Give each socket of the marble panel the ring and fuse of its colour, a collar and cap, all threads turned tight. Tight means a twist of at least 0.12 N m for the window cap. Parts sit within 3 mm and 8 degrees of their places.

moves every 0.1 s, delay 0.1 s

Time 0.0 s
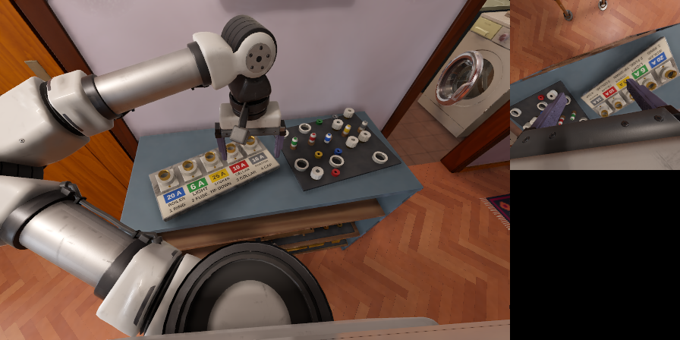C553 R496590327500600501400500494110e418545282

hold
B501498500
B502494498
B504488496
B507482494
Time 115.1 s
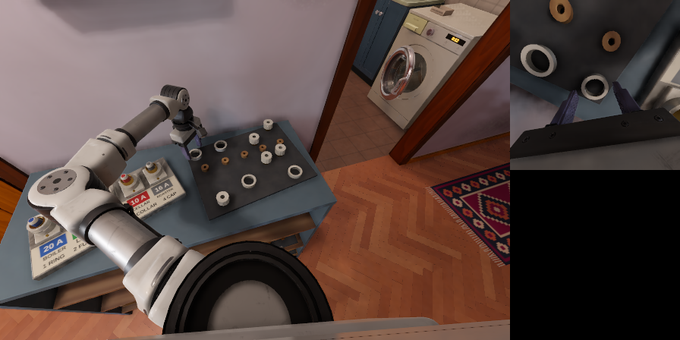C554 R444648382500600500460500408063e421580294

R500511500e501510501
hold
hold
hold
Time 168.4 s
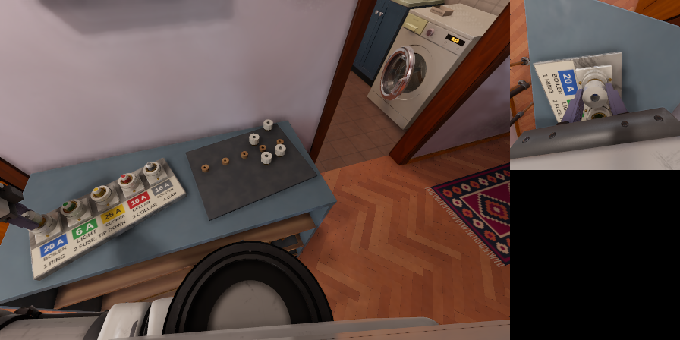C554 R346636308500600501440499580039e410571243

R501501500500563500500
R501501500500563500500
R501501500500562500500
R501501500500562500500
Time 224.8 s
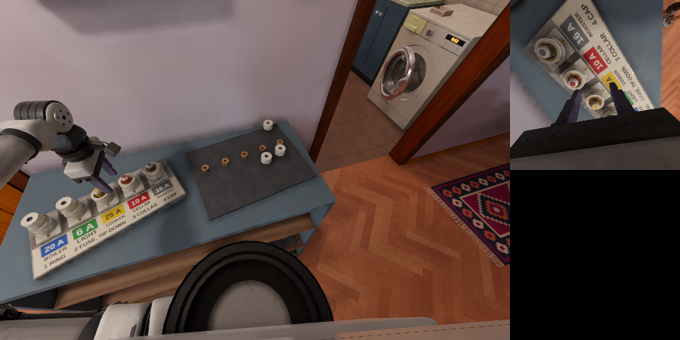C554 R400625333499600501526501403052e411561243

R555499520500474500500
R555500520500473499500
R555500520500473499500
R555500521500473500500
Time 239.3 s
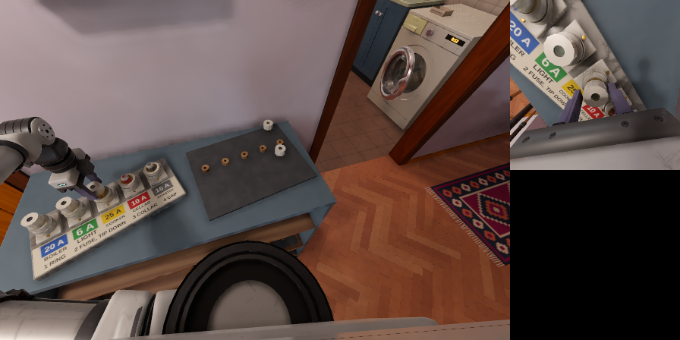C554 R380636332500600500466500594048e411561248

R500500500500437500500e501494502
R500500500500437500500
R500499500500442500483
R500499500500462500500
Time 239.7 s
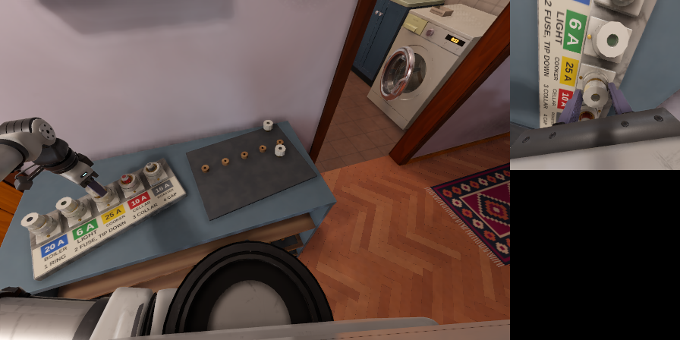C554 R380636332500600501410500543048e411558249

hold
hold
hold
R500500500500500500500
hold
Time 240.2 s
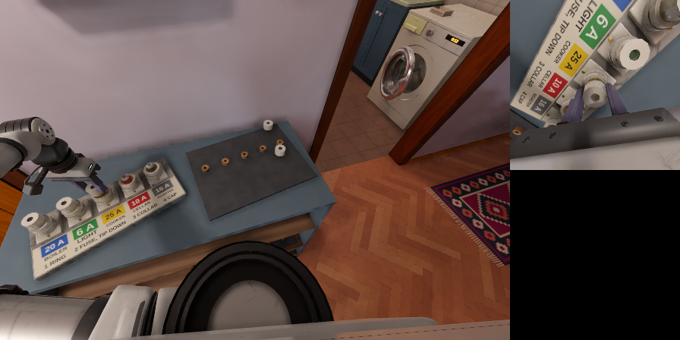C554 R380636332500600501400500499039e412556250

hold
R500501500500525500500
R500501500500550500500
R500501500500562500500
R501501500500562500500
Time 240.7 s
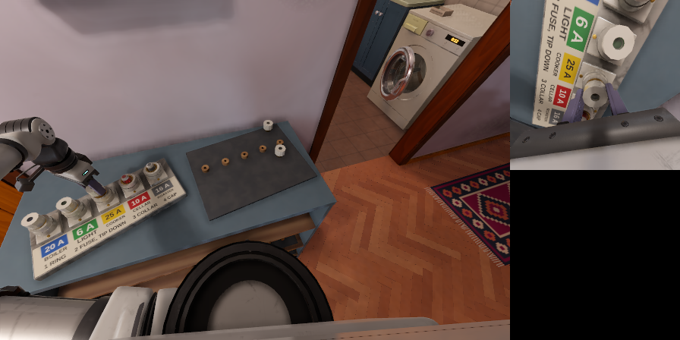C554 R379636332500600501409500542039e411557249

R501501500500562500500
R501501500500563500500
R501501500500563500500
R501501499500563500500
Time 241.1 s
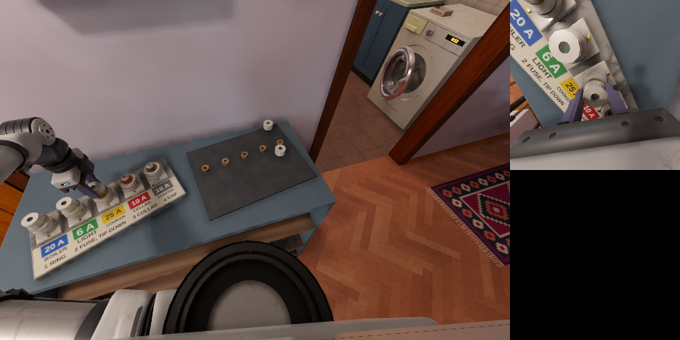C554 R379636332500600501476499597039e411561248

R501501499500563500500
R502501499500563500500
R502501499500562500500
R502501499499562499500
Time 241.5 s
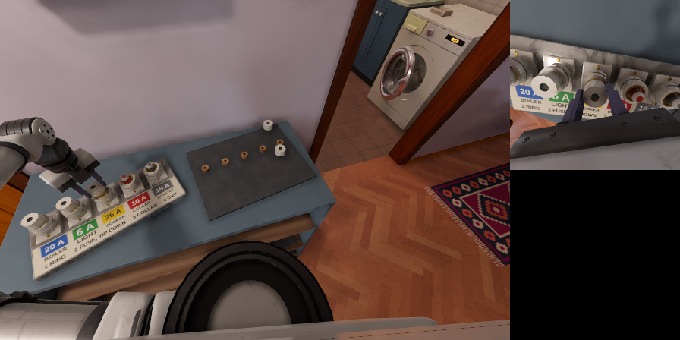C554 R379636333499600501560500580039e410563248

R501501498499563499500
R501501498499563500500
R501501498499563500500
R501501498499563500500
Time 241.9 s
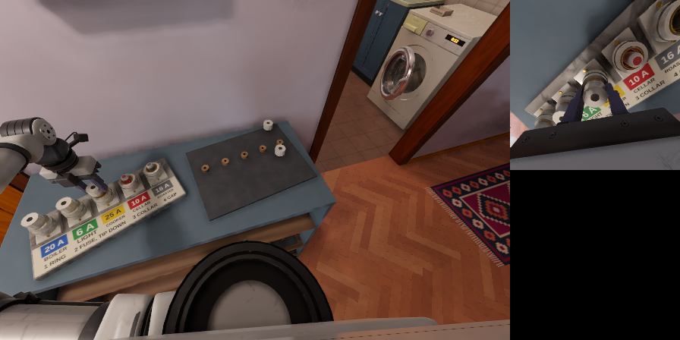C554 R380636333499600501600500504039e410566247

R501502498499563500500
R500502498499562500500
R500502498499562500500
R500502498499563500500
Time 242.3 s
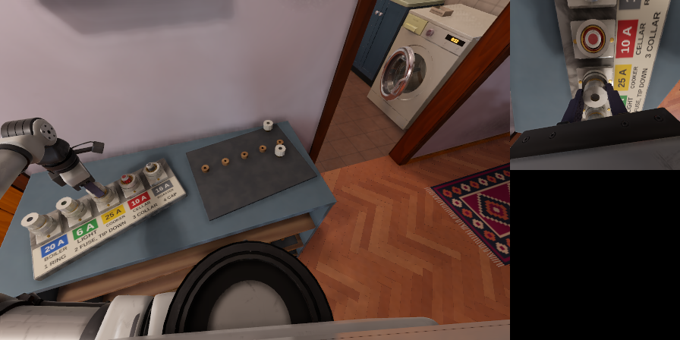C554 R380637333500600501566501425039e410568247

R500502499499563500500e500508498
R500502499499562500500
R500502499499562500500
R500502499500563500500
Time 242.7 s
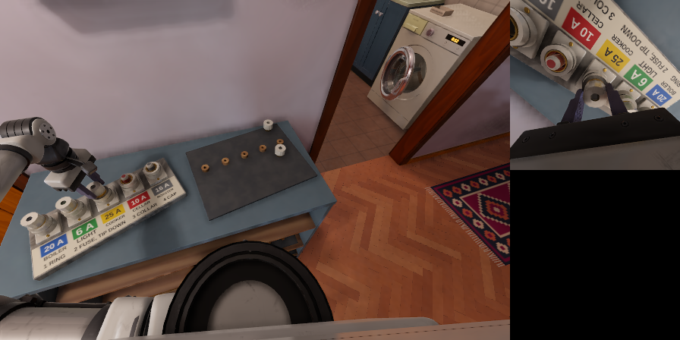C554 R380636333500600501484501401039e410570247

R500502499500563500500
R500502500499559500510
R500502500499538500509
R500502500500515500500
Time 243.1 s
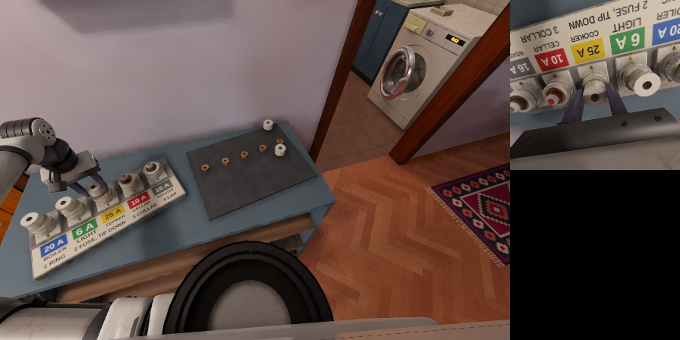C554 R380636332500600501420500440039e409571246

hold
R500500500500496500500
R500499500500475500500
R500500500500453500500
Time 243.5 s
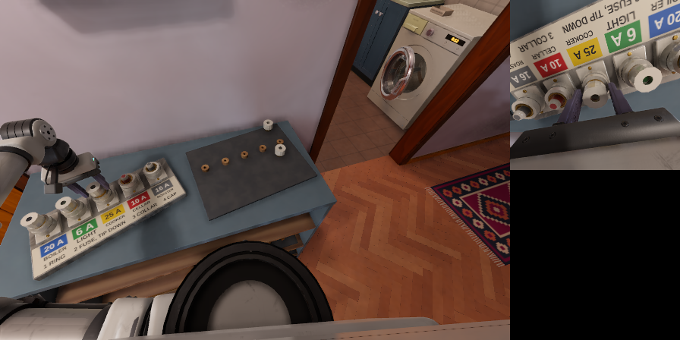C554 R380637332500600501414500450048e409572246

R500500500500440500500
R500500500500438500500
R500500500499438500500
R500500500499438500500
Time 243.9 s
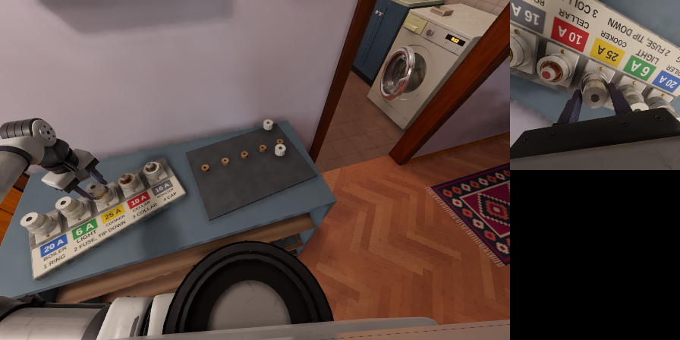C554 R380637332500600501482501402048e410570246

R500500500500437500500
R500500500500437501500
R500500500500438501500e500498500
R500500500500438500500
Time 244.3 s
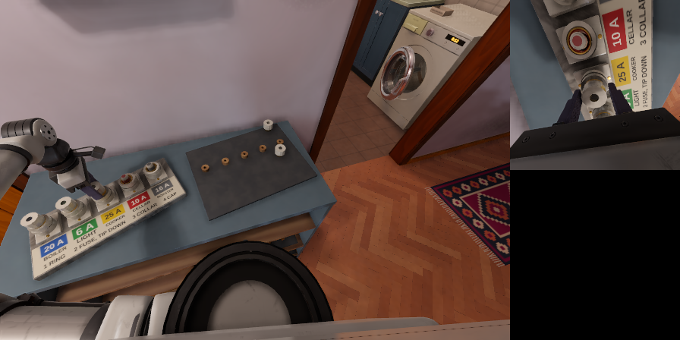C554 R380637332500600500565500424048e410568247

R500500499500437500500
R499500499500437500500
R500499500500438501500
R500500500500438501500
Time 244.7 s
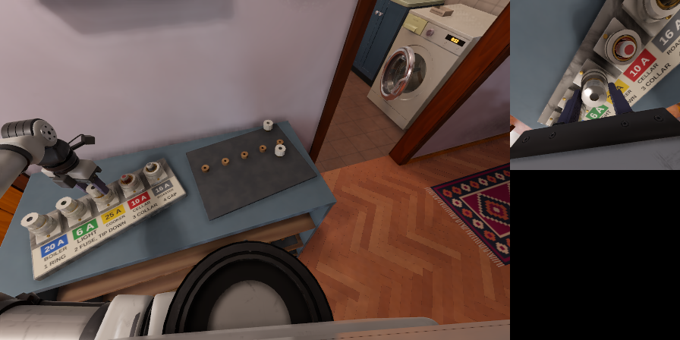C554 R380637332500600500600500502048e410567247

R500500501500438500500
R500500500500437500500
R500500500500437500500
R500500500500438500500e500498501
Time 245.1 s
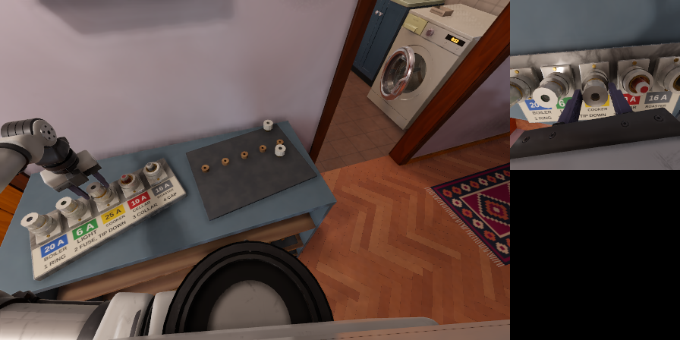C554 R380637332500600500570500571048e410565248

R500500500500438501500
R500500500500438501500
R500500500500437500500
R500500500500437500500
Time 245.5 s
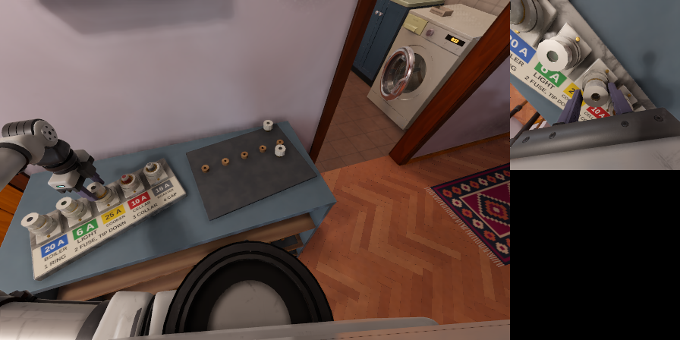C554 R380637332500600500478500598048e410563248

R500500500500438500500
R500500500500438500500
R500499500500437500500
R500500500500441501483
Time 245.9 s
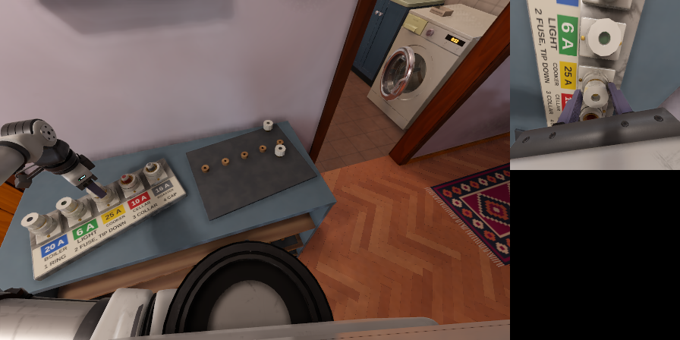C554 R380637332500600501411500545048e411560249

R500500500500462500500
R500500500
hold
R500500500500500500500
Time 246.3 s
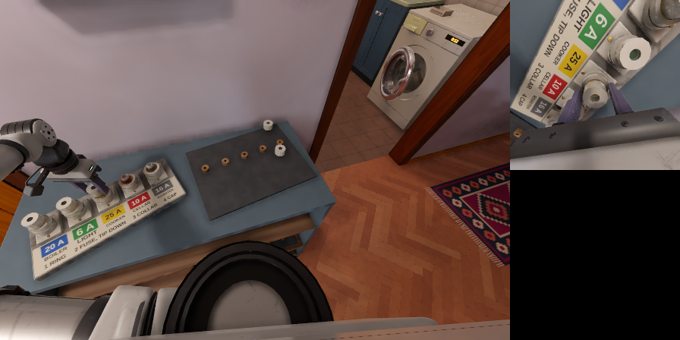C554 R380637332500600501400500502041e411557250

hold
R500500500
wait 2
R500500500500525500500
R500500500500549500500
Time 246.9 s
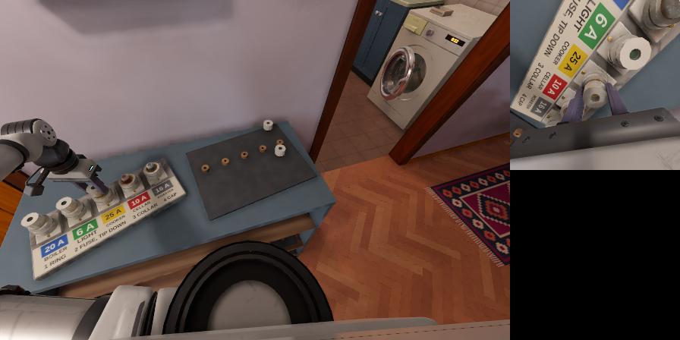C554 R380637332500600501400500502039e411557250

R500500500500561500500
R501500500500562500500e498512496
R501501500500563500500
R501501500500563500500
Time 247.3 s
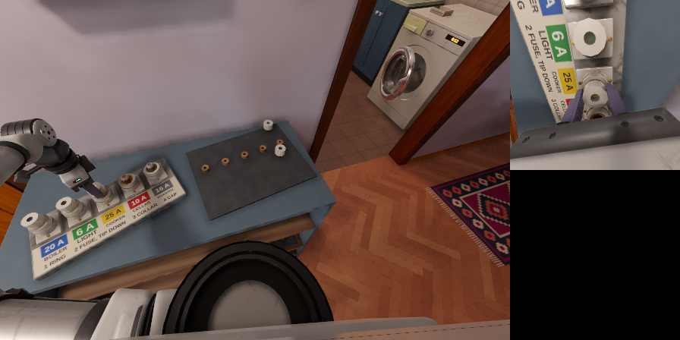C554 R379637332500600500437499578039e411560249

R501501500500562500500
R501501499500562500500
R502501499500562500500
R502501499500563499500
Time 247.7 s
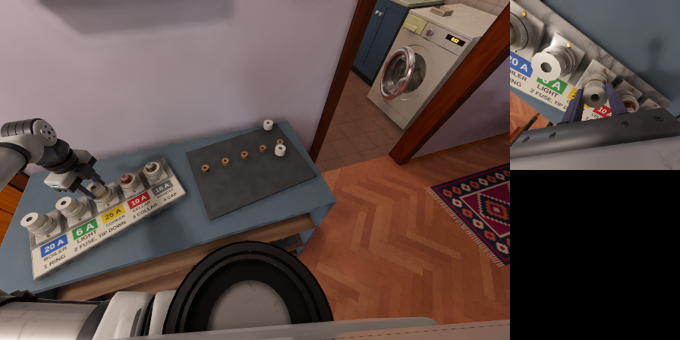C554 R379637332499600501521500598039e410564248

R502501499500563499500
R501501499500563499500
R501501498499562499500
R501501498499562500500
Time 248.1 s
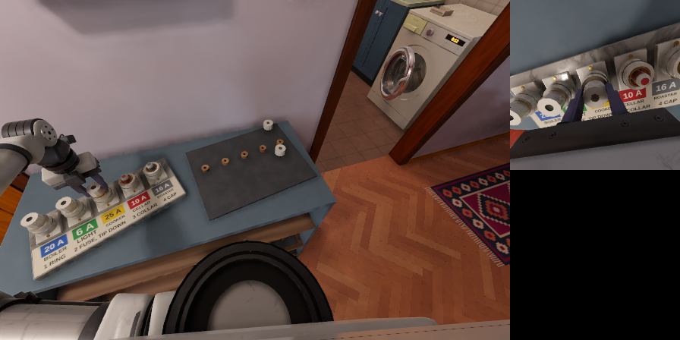C554 R379637333499600501589500546039e410566247

R501501498499562499500
R501501498499562499500
R501501498499562500500
R500501498499563500500
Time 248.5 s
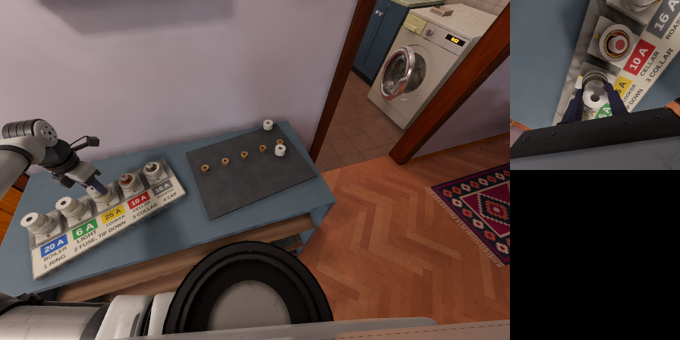C554 R380637333500600501596501471039e410568247

R500501498499563500500
R500501498499562500500
R500501499499562500500
R500501499499562500500
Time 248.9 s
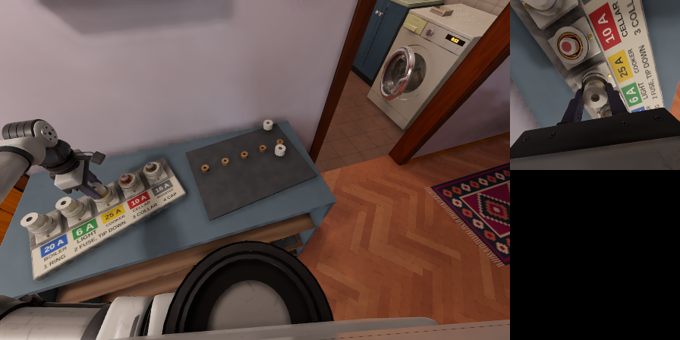C554 R380637333500600501538501407039e410570247

R500501499499562500500
R500501499499563500500
R500501499499563500500
R500501500499558500510
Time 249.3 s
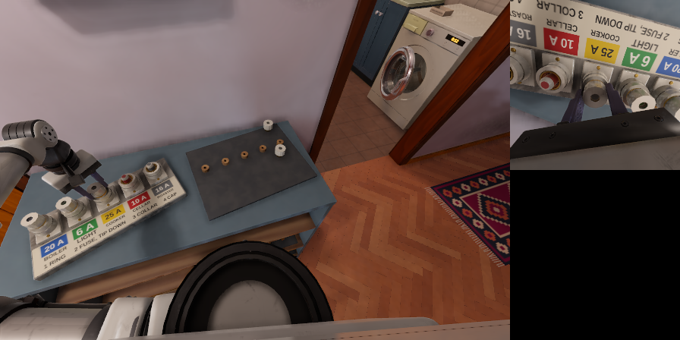C554 R380637332500600501443501418039e409571246

R500501500499538500509
R500501500
hold
R500501500500500500500
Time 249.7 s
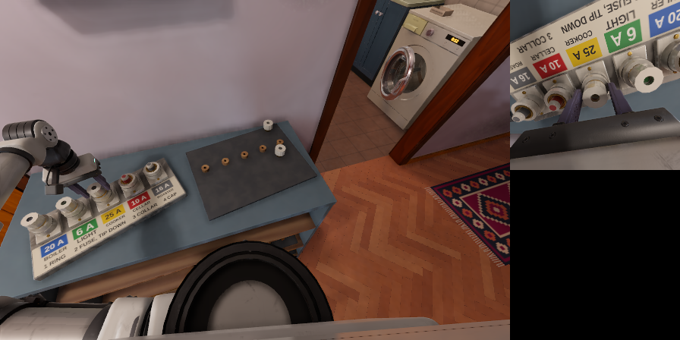C554 R380638332500600501413500451047e409572247

R500500500
R500500500500496500500
R500499500500477500500
R500500500500455501500
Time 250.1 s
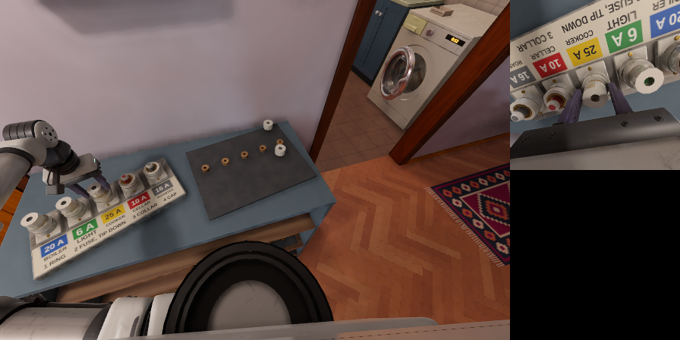C554 R380638332500600500415500447048e409572247

R500500500500443501500
R500500500500441500500e500500500
R500499500500441500500
R500500500500441500500
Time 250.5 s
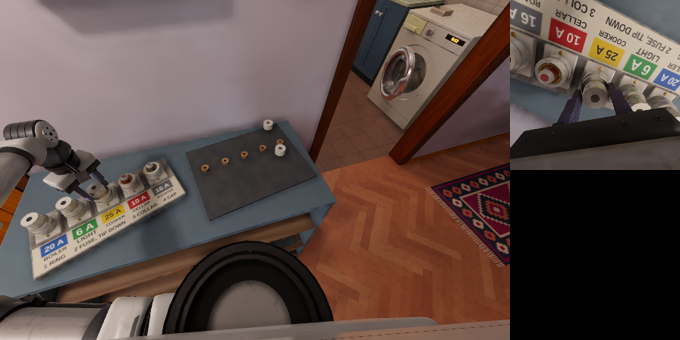C554 R380638332500600501478501402048e409571247

R500500500500441500500
R500500500500441500500
R499500500500441500500
R500500500500441500500
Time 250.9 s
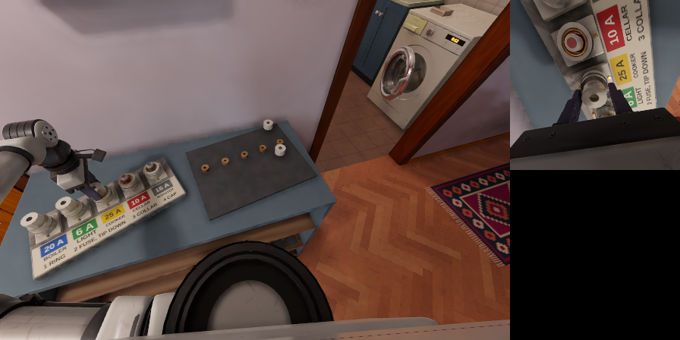C554 R380638332500600500549500413048e410569247

R500500500500441500500
R500500500500441501500
R500500500500441501500e500498500
R500500500500441500500
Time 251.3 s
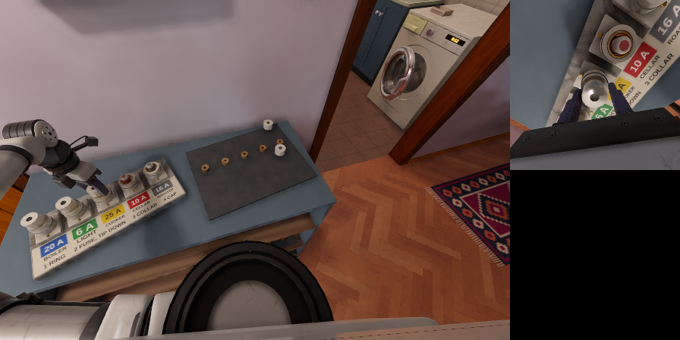C554 R380638332500600500598500478048e410567247

R500500500500441500500
R500500500500441500500
R500500500500441500500
R500500500500441500500
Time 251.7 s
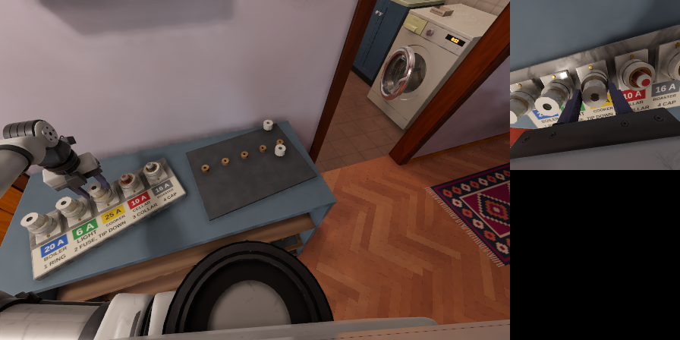C554 R380638332500600500575500566048e410566247

R500499500500441501500
R500500500500445501483
R500500500500464500500
hold
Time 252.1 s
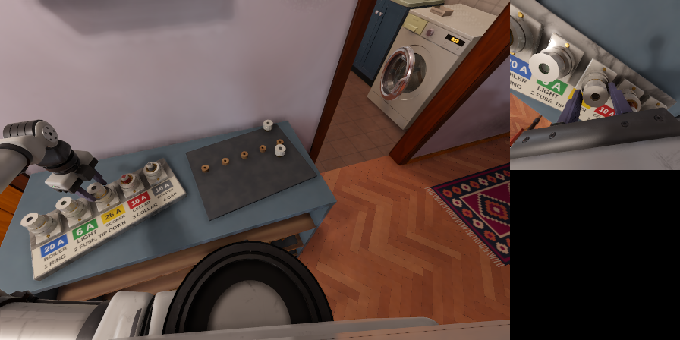C554 R380638332500600500506500600048e410564248

hold
hold
hold
hold
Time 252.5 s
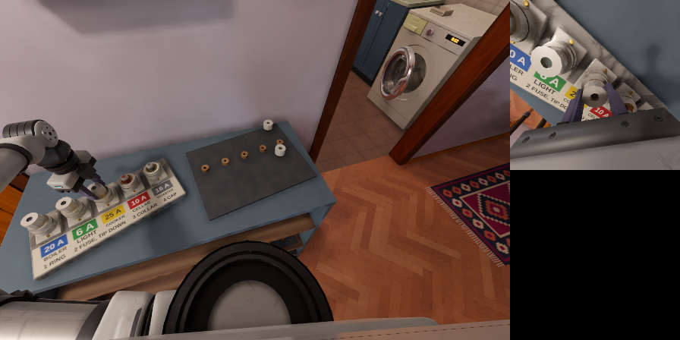C554 R380638332500600501501499600039e410563248

hold
R500500499500522500490
R500500499500544500500
R500500499500555500500
R500500499500556500500
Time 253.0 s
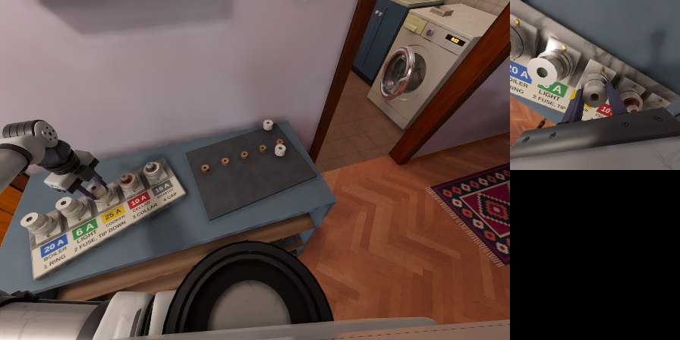C554 R380638332500600501530499596039e410564248

R500500499500557500500
R500500499500557500500
R500500500500557500500
R500500500500557500500
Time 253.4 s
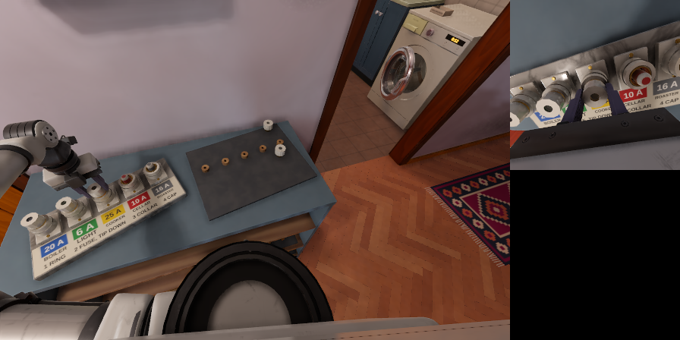C554 R380638332500600501589500546039e410566247

R500500500500557500500
R501500500500556500500
R501500500500556500500
R501500500500556499500
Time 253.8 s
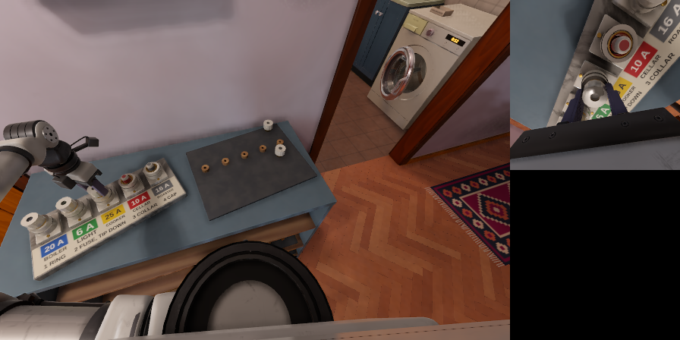C554 R380638332499600501597501477039e410568247

R501500500500556499500
R501500499500556500500
R501500499500553500500
R501500499499549499500
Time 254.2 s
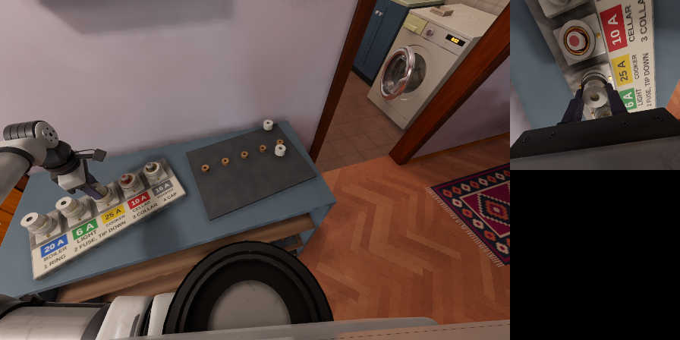C554 R379638332499600501543501410039e410570247

R501500499499542500500
R501500499499534500500
R501500499499525500500
R501500499499519500500
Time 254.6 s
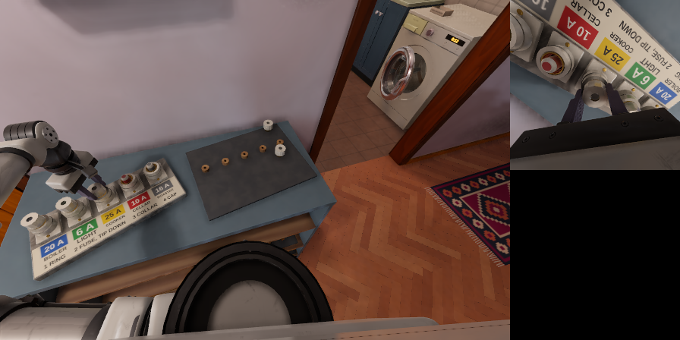C554 R379638332499600501484501401039e410571246

R501500499499513500500
R501500499499509500500
R501500499499505500500
R501500499499503500500
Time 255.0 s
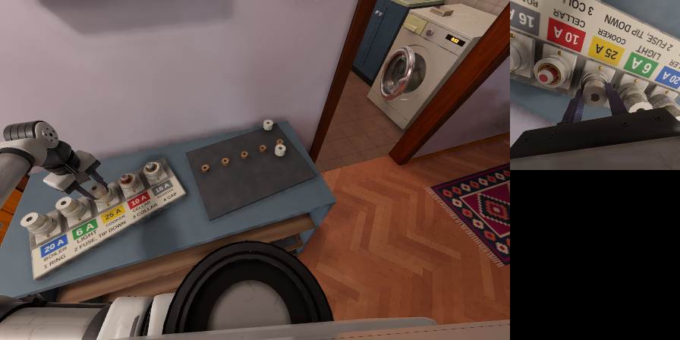C554 R379638332499600501464501407039e410571247

hold
R501500499499501500500
R501500499499501500500
hold
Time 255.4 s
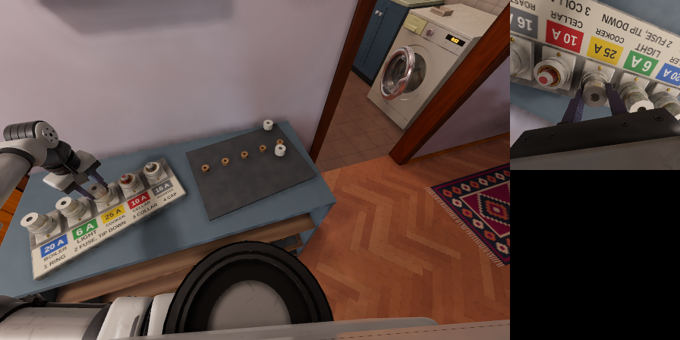C554 R379638332500600501462501408039e410571247

R501500499499501500500
R501500499499502500500
hold
hold
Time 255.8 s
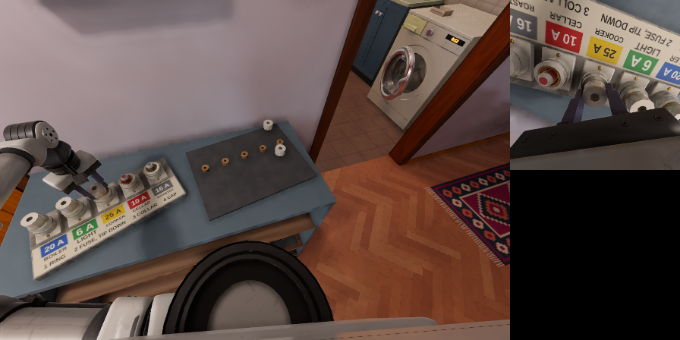C554 R379638332500600501460501408039e410571247

R501500499499501500500
hold
R501500499499502500500
R501500499499503500500
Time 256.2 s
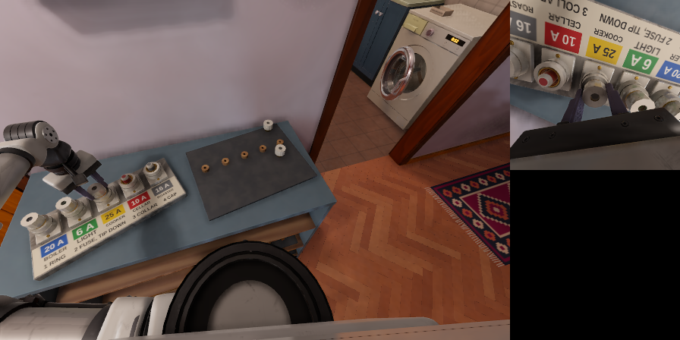C554 R379638332500600501459501409039e410571247

R501500499499504500500
R500500500500500500500
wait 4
R500500500500500500513
hold
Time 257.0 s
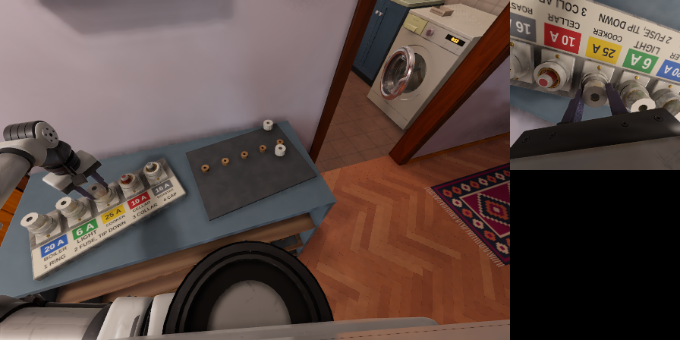C554 R379638333500600501457501410039e409571247

hold
hold
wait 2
R500492500
R502482501
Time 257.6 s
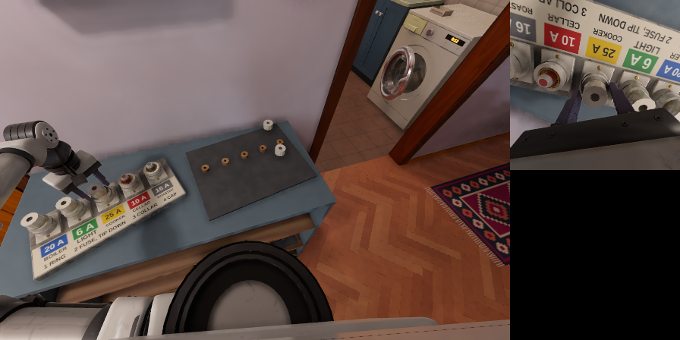C554 R379638332500600501457501410052e409571247

R510472503500497500500
R521469507500493500500
R536476513500487500500
R547487517500483500500
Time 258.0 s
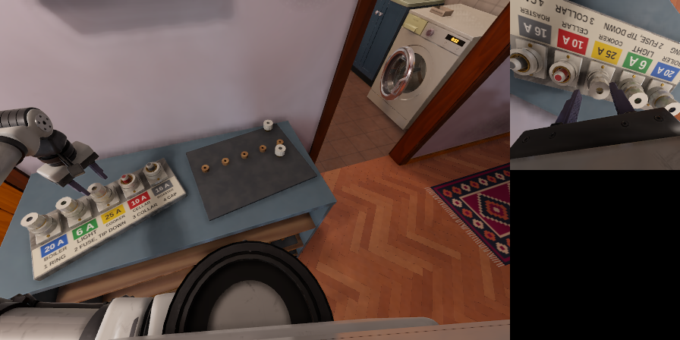C554 R383629334499600501461501408052e410566246

R554495519500478500500
R554499519499474500500
R554500519499471500500
R554500520500471500500
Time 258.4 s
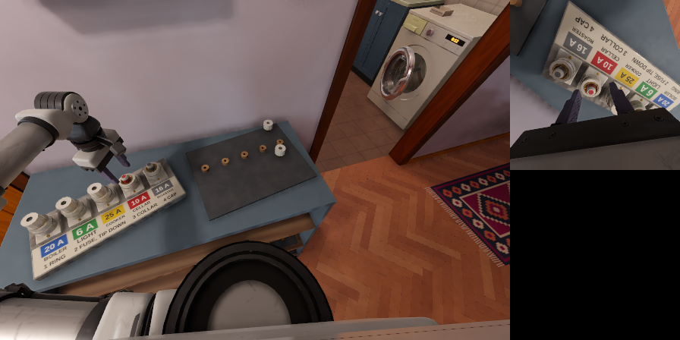C554 R404625341499600501490501400052e411561250

R555500519501471500500
R555500519500471500500
R554500519500471499500
R554500520500471499500
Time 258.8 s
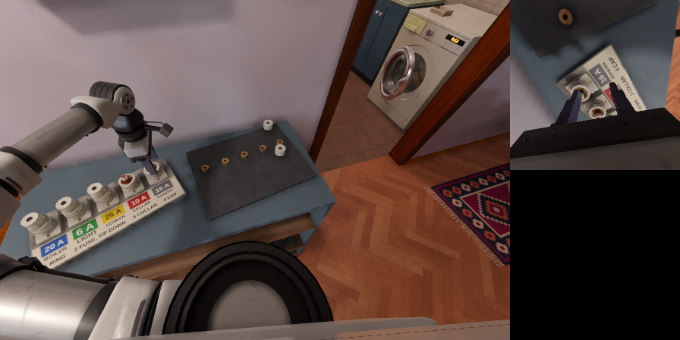C554 R424625348498600500526501403052e412557260

R554500519500471500500
R555500519500471500500
R555500519501471500500
R554500520501471500500
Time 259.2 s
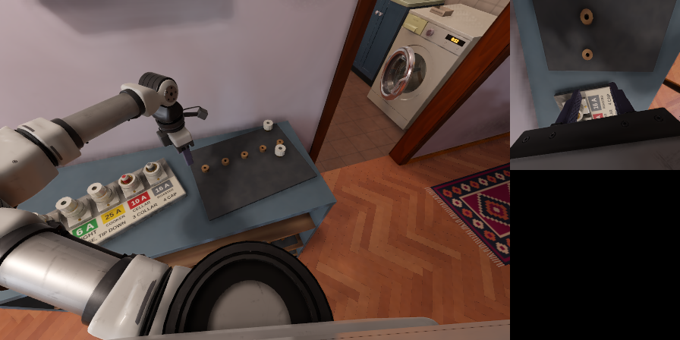C554 R449625356499600499566500425052e416554274

R554500519500471500500
R554500519500471500500
R554500520500471500500
R554500520501472500500
